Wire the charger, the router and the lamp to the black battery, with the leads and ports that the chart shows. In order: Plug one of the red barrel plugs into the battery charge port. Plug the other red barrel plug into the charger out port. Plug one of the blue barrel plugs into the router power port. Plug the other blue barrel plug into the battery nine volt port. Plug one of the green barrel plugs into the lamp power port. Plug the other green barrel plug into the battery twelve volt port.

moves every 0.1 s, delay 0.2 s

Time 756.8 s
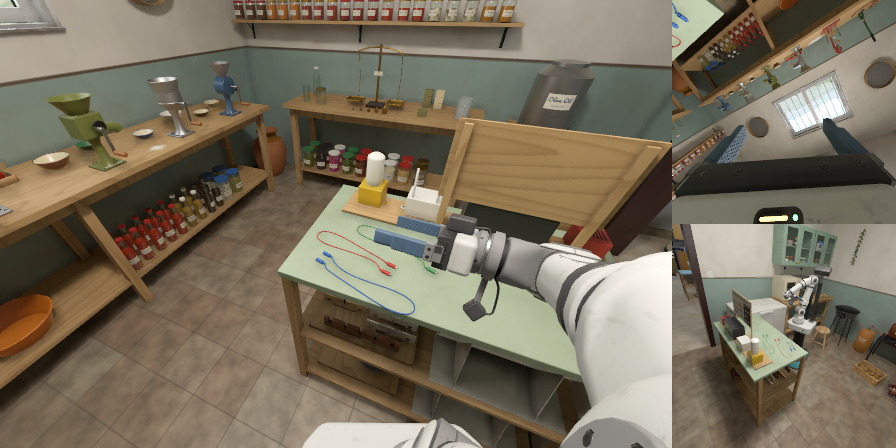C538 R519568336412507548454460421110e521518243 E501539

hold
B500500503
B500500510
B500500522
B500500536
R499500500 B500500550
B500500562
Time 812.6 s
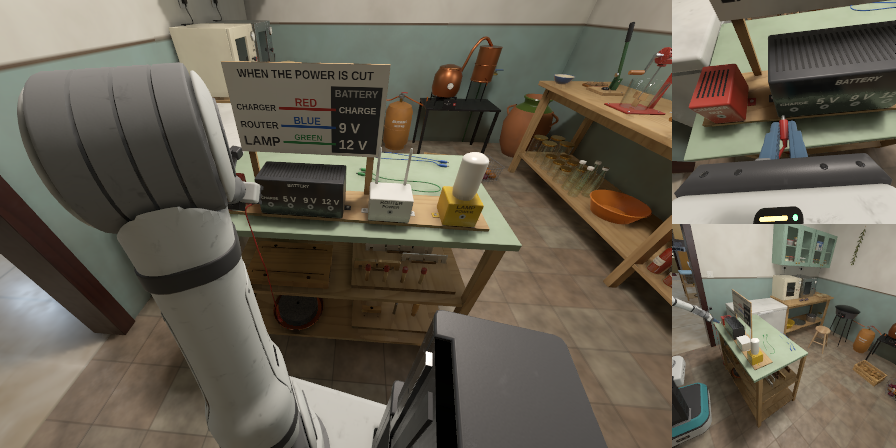C539 R437607406506570571600500491012e467516293 E425540

hold
R504509503500499500500
R508519506
R511524508
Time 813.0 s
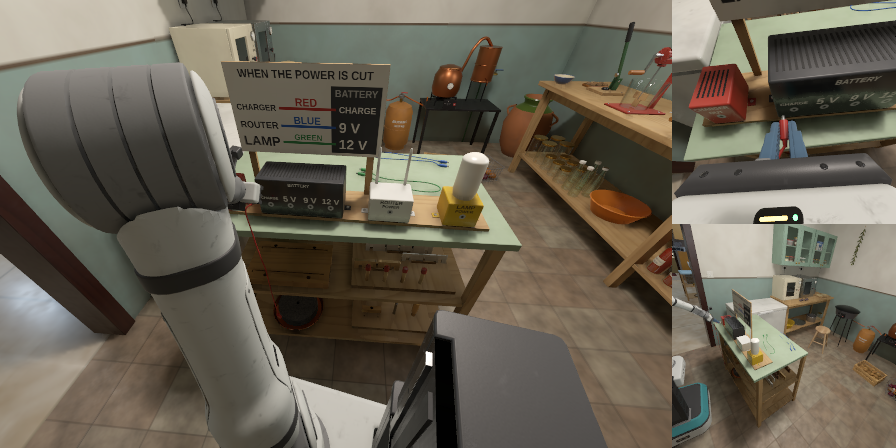C539 R438607406506570572600500492012e467516294 E425540

R511524507
R509521508
R506516509
R504509510
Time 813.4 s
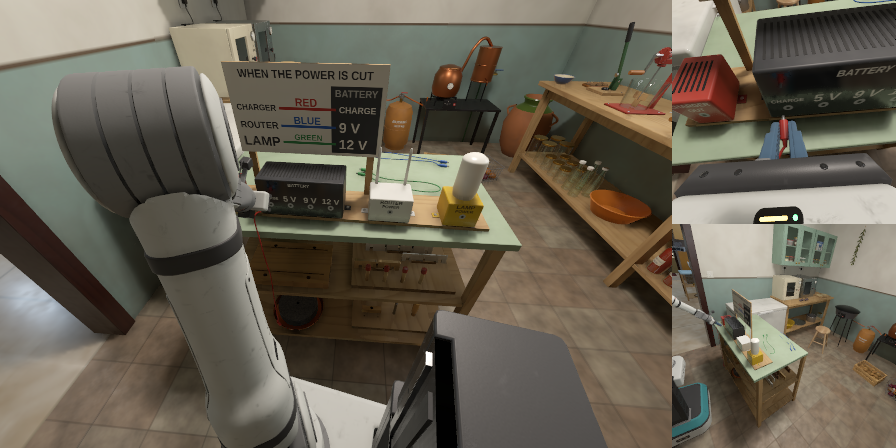C539 R442618409506570571600500492012e465518301 E425540

R503504510
R501502509
R500501507
R501500507
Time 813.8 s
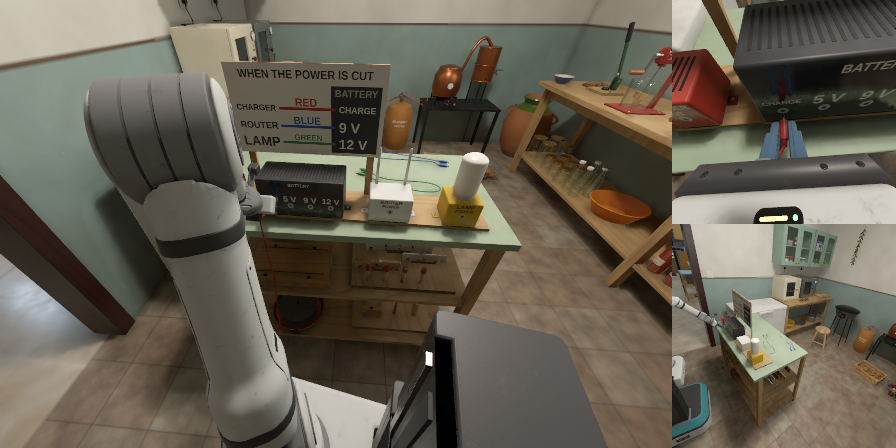C539 R444621413506570571600500492012e464520306 E425540

R501500507
R501501508
R501500510
R501500513
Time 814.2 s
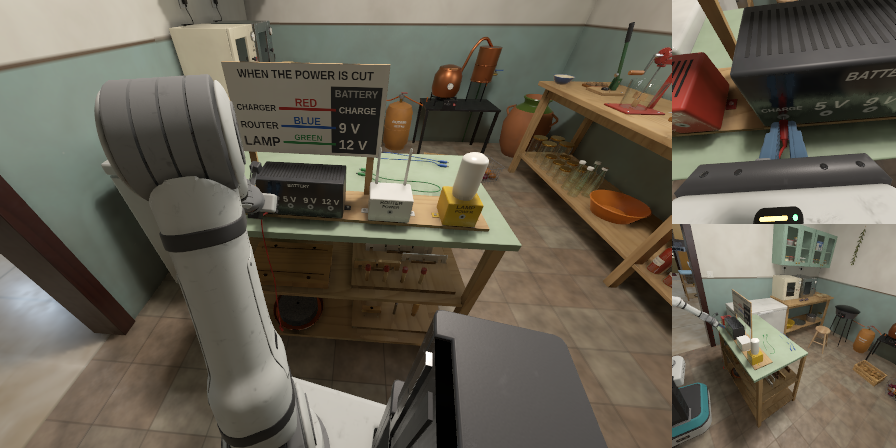C539 R444622416506570571600500492012e464520308 E425540

R501500514
R501500512
hold
hold
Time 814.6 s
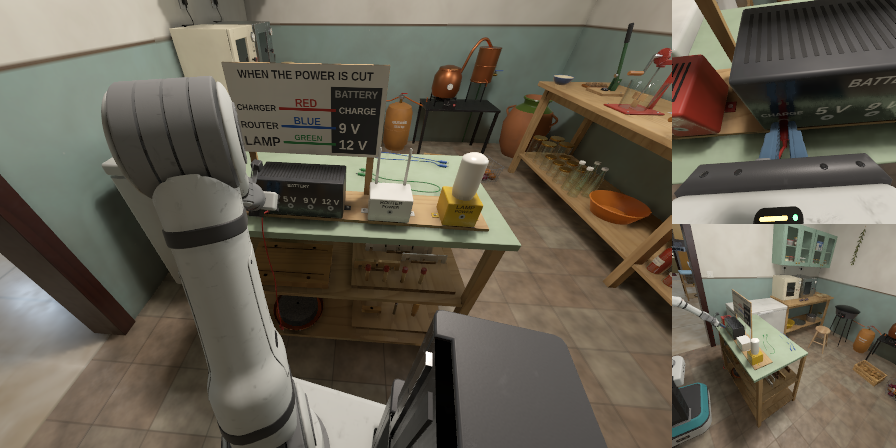C539 R444622418506571571600500492012e464521309 E425540

hold
R501500508
R500500504
R500500501
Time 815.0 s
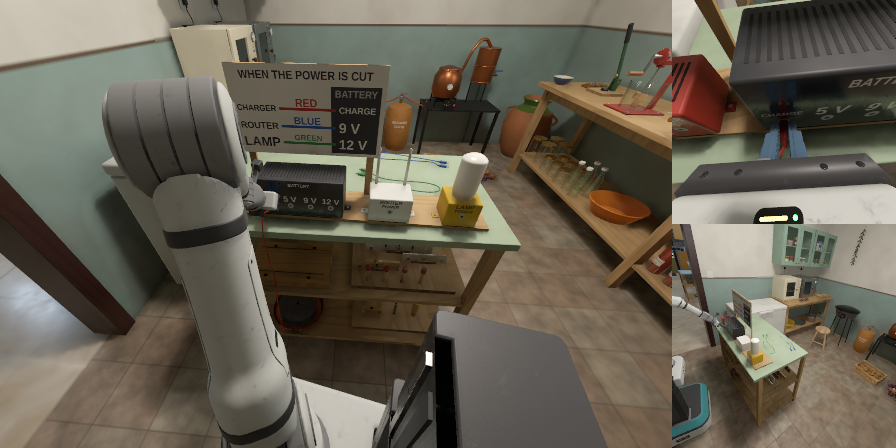C539 R444622418506571570600500492012e464521309 E425540

R500500498
R500500497
hold
hold
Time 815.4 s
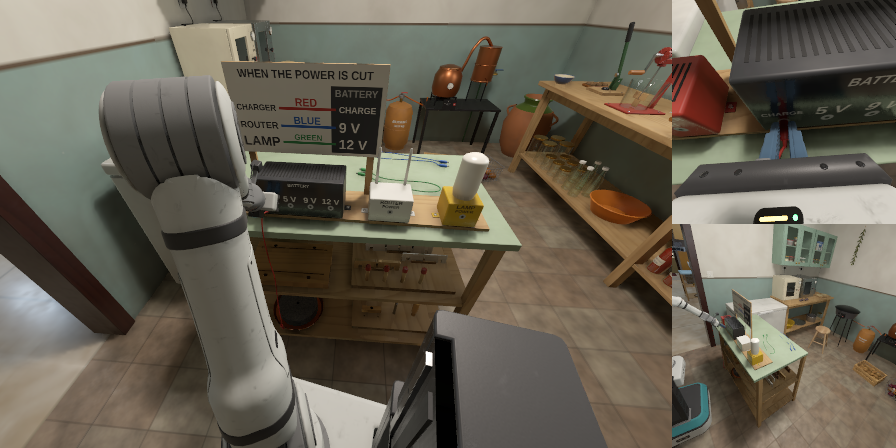C539 R444622417506570572600500492012e464520307 E425540

hold
hold
R500500497499500500516
hold
hold
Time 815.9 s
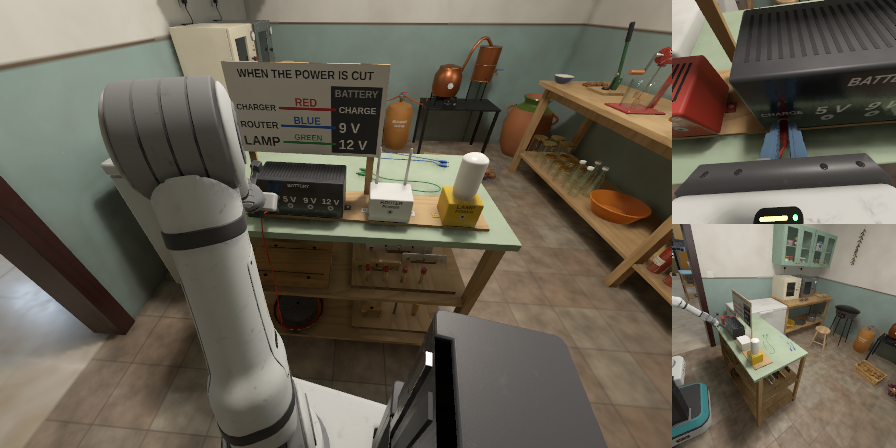C539 R444622417506570572600500492012e464520307 E425540

hold
hold
hold
R499496496
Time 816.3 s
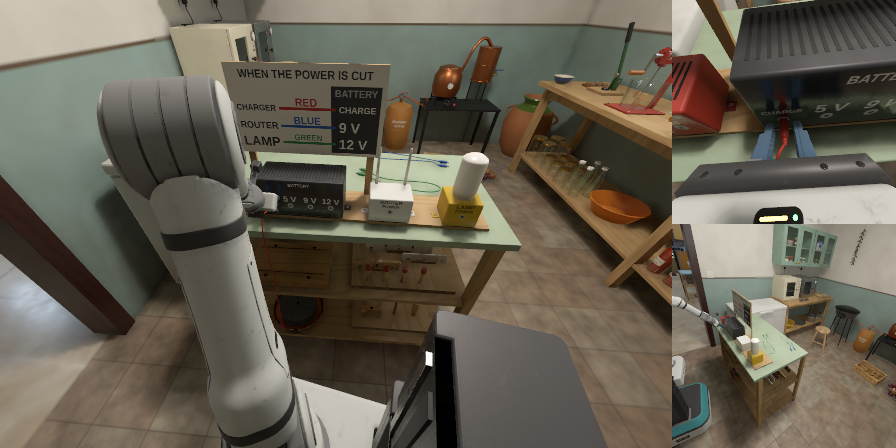C539 R444622416506570571600500492028e464520307 E425540

R498489488
R498485478
R497487469
R496493461500499499500
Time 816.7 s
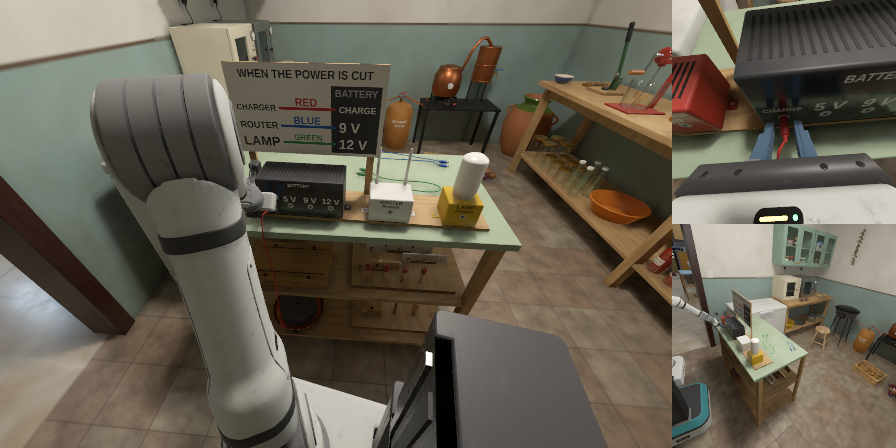C539 R443619413506570571600500492028e466518301 E425540

R496500453499498498500
R496509452498496495500
R497519458496493490500
R499527470494492487500
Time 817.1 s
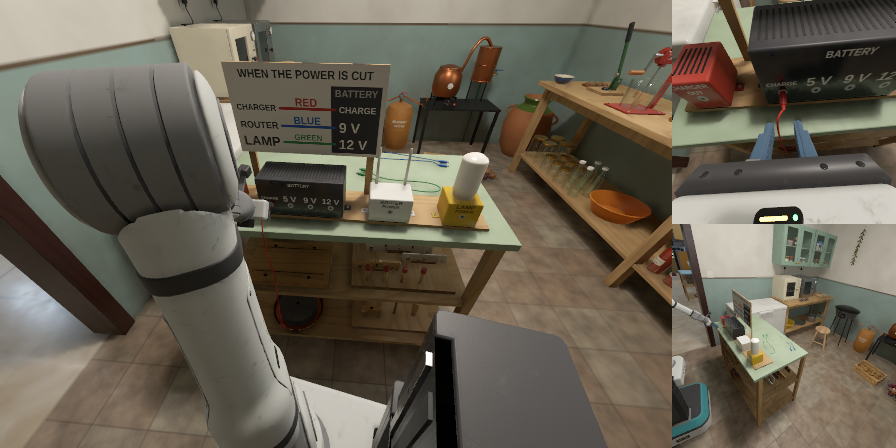C539 R442617395506570571600498494028e469515287 E425540

R500530481493491486500
R502531488493490485503
R503531491493490485500
R503531492493490486500
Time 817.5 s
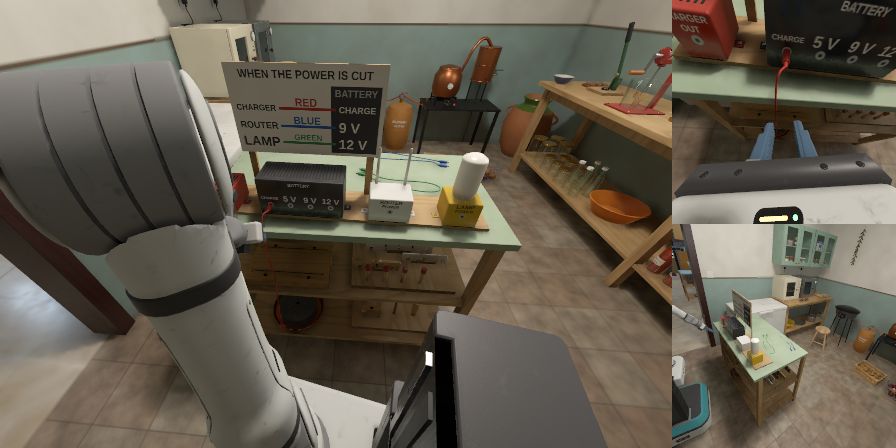C539 R442628382511574566597478508028e466516290 E425540

R503531493493490486500
R503531493493490486500
R503531494493490486500
R503531494493490486500
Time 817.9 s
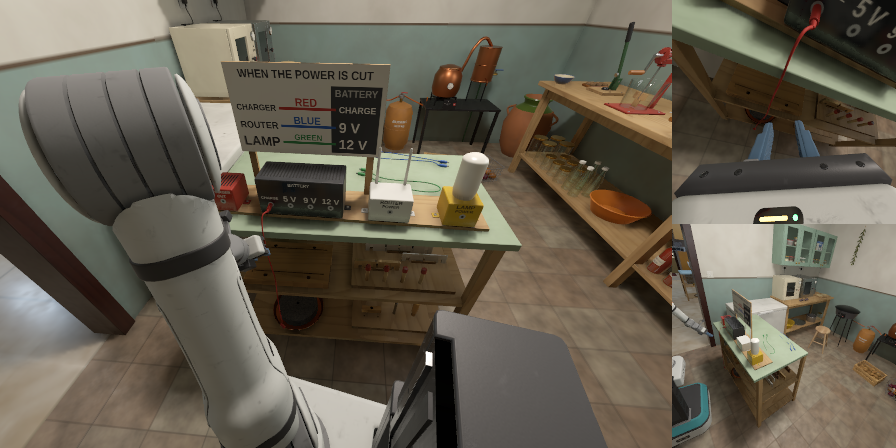C539 R444641379518577561588459526031e459519301 E425540

R503531495493490487503
R503531495493489487500
R503531495493489487500
R504531496493489487500
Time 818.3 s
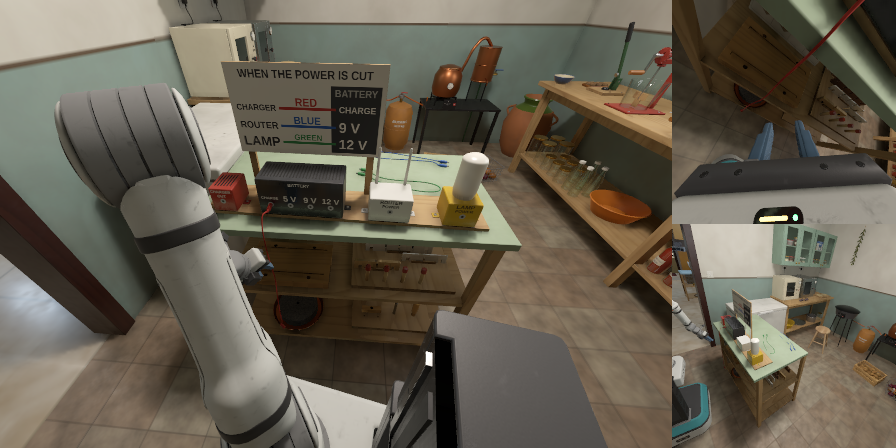C539 R445655377525579557572446544034e451525312 E425540

R504532496493489487500
R504532496492489488500
R503532496492488488500
R504533497493488488503
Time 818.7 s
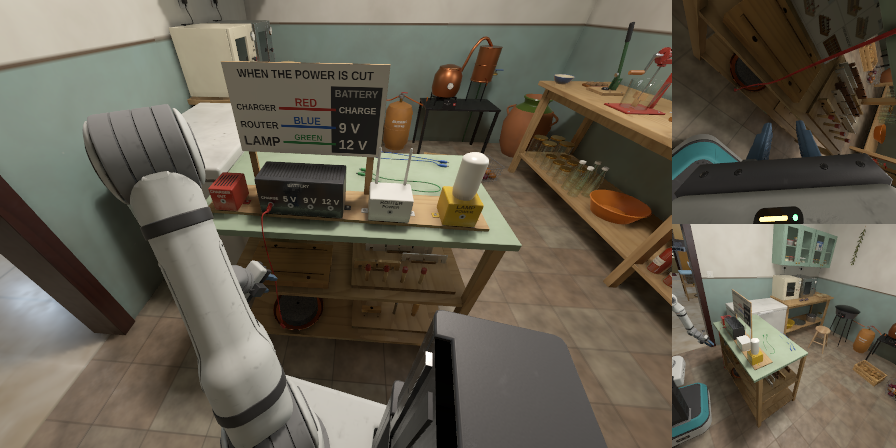C539 R447667375530579554554439559034e444531321 E425540

R504534497493488488500
R504534497493488488500
R504534497493487489500
R503535497493487489500
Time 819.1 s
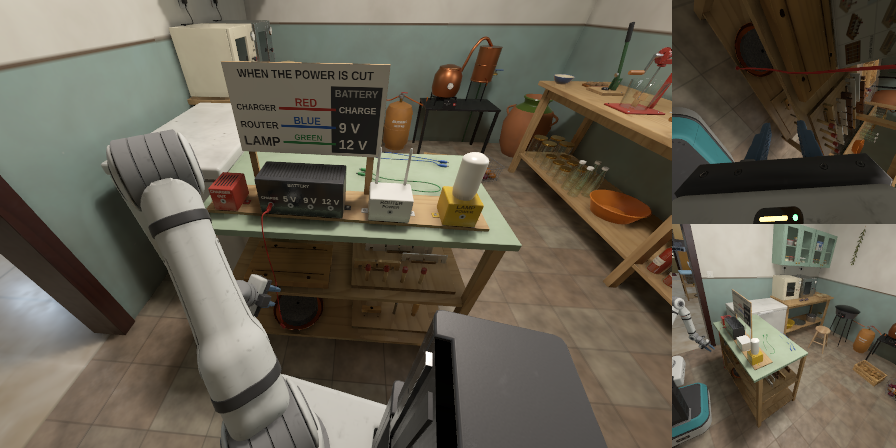C539 R449683373536578550527439575037e434547335 E425540

R504536498493487489500
R504538498493487490500
R504538499493486490503
R503539498493486490500
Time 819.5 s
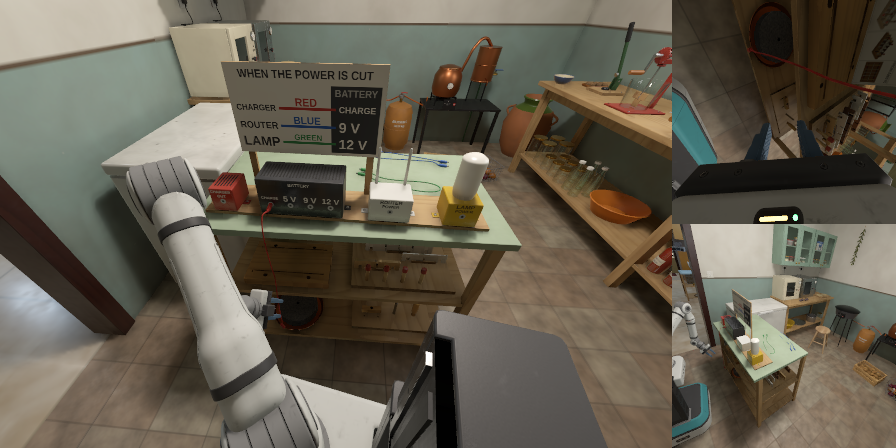C539 R451699372539577550501445584037e427563345 E425540

R503540499493486490500
R504542499494485491500
R504543500494485491500
R503545500494485492503
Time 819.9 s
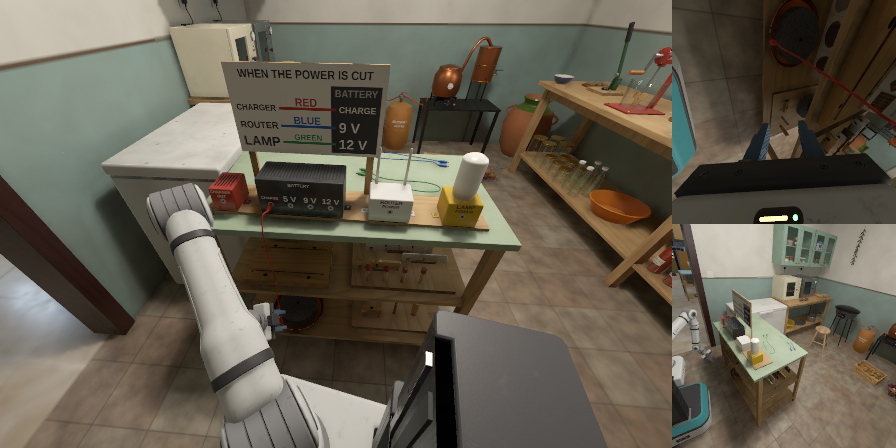C539 R452717372541576550475456586040e422582352 E425540

R503546501495484492500
R504548501496484492500
R504550502496484493500
R503551503497484493503
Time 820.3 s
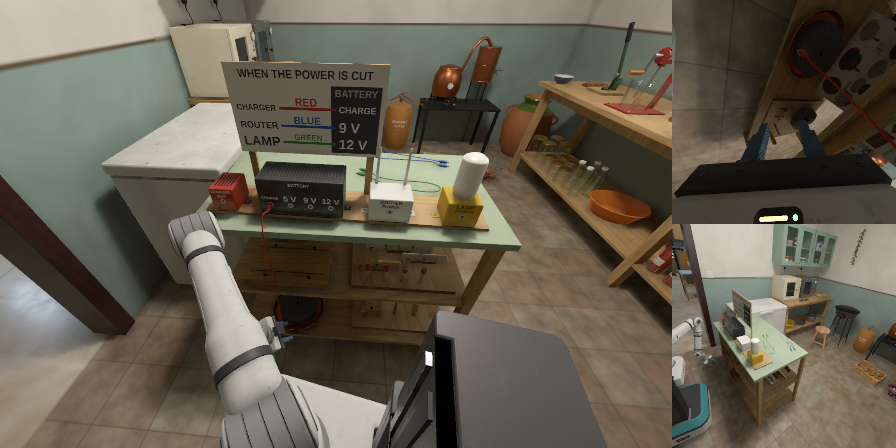C539 R454737372538575554450468580043e421604358 E425540

R502550504498484494500
R502543504499486495500
R502532504500490497500
R500519503500494499500
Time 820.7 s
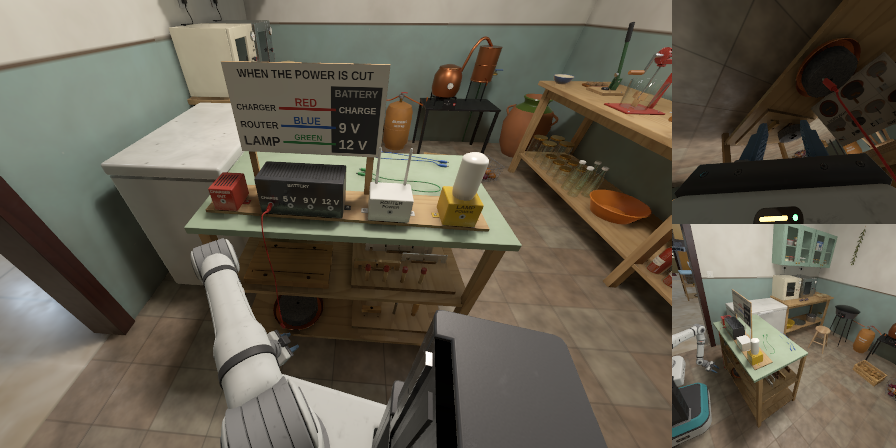C539 R455759374532574559429477567046e425627360 E425540

hold
R500501500500499500500
hold
hold
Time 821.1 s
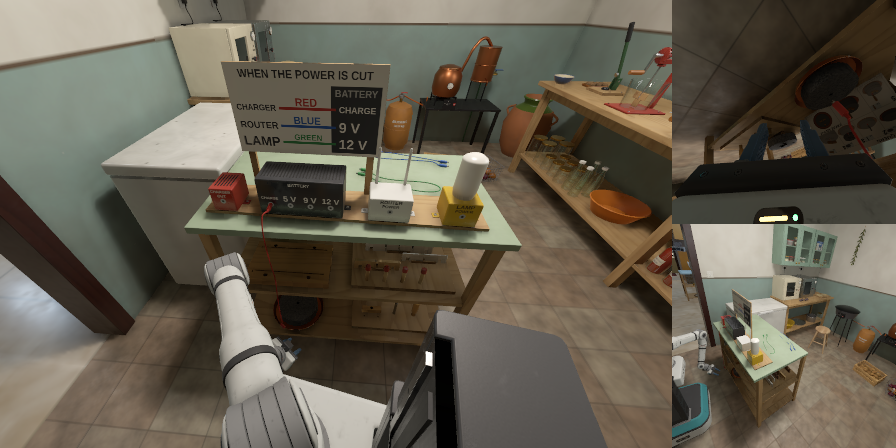C539 R455766375529573561424479562046e427633360 E425540

R494499501500497498500
R488500503499494496500
R482500504499491495500
R478500505499488494500
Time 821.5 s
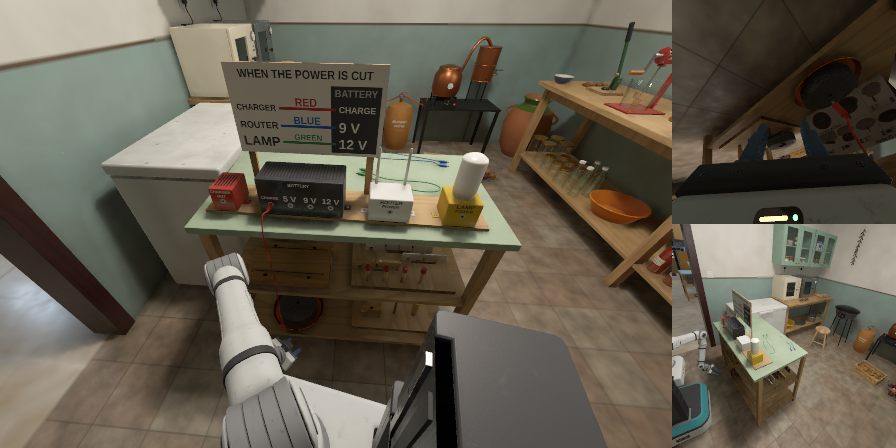C539 R454766375529573562421481559046e425633358 E425540

R476500505498486493500
R475501505498486492500
R475500505499486492500
R477500505499487493500
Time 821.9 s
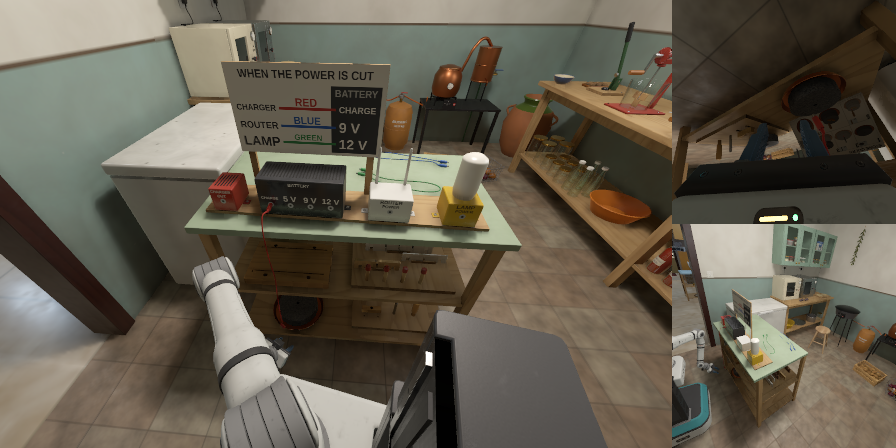C539 R444766377524572565411490544046e418633354 E425540

R482500504499490495500
R488500503499493497500
R494500501
R498500500500499500500
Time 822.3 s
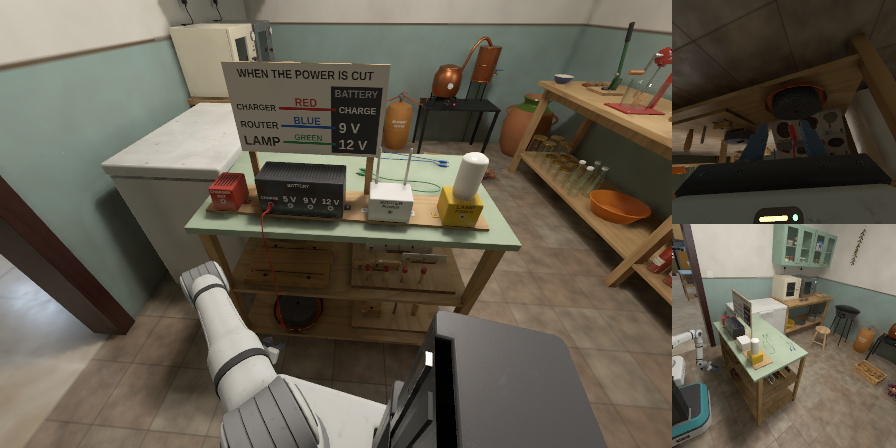C539 R435766379519571568404499528046e414633351 E425540

hold
hold
R502502506501499497500
R504504512503499494500
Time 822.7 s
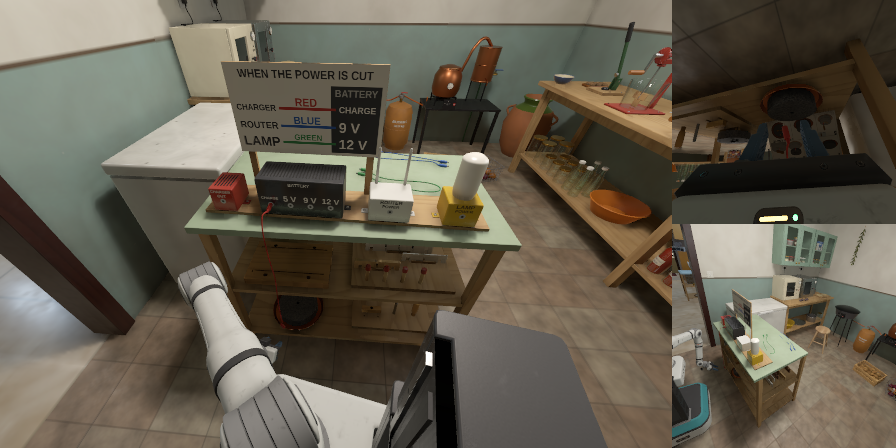C539 R434767379518571568403500526046e414633351 E425540

R506506517504500491500
R507506520504500489500
R506505521504499490500
R505504519504499492495
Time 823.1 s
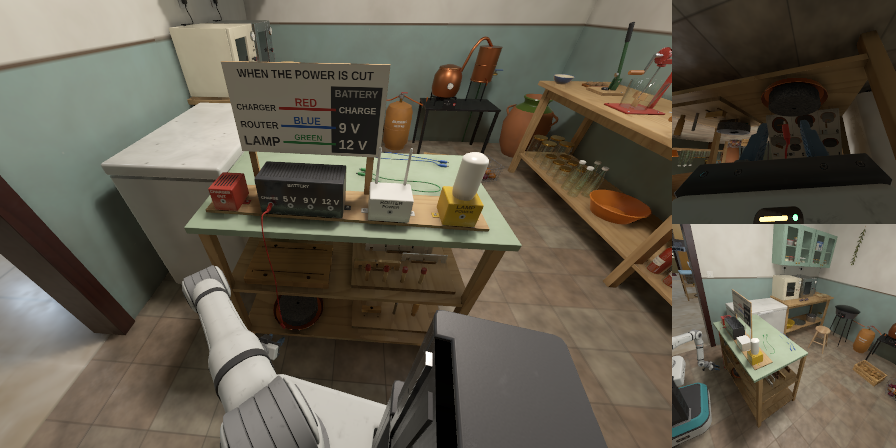C539 R437769386526564572404511525046e416638351 E425540

R505501518
R505500516501500498491
R504498515
R503498511
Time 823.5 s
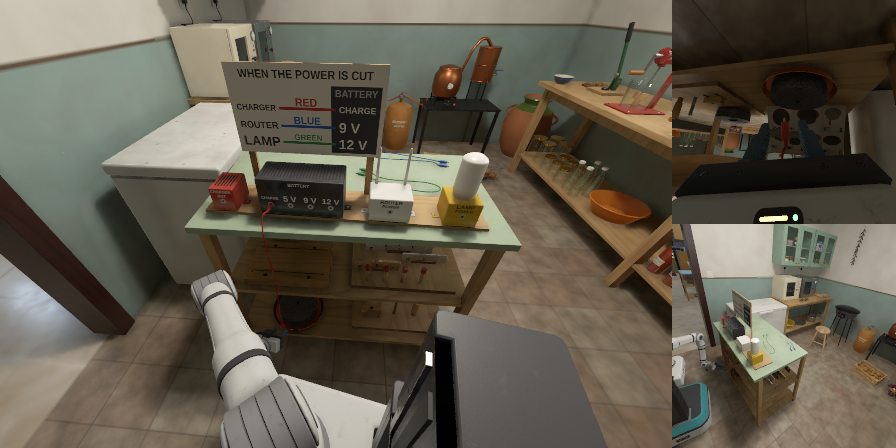C539 R438770394530559575405517525037e420642352 E425540

R502498507
hold
hold
R500500500500500500463
